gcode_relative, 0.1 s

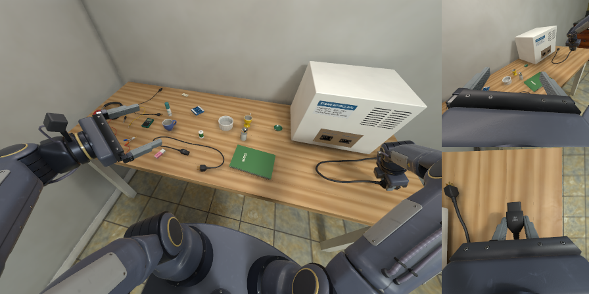R 525 -550 87, 6 -49 -87, -99 -13 0, 34. L 277 298 408, 84 -52 -15, -54 -77 -33, 110. Base. Camera 44 21 695, 60 18 -78, 29 -96 0

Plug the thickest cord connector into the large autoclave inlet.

T1 G91 G1 X0.5 Y6.9 Z15.2 A1.0 B-0.1 C3.7 S24.2
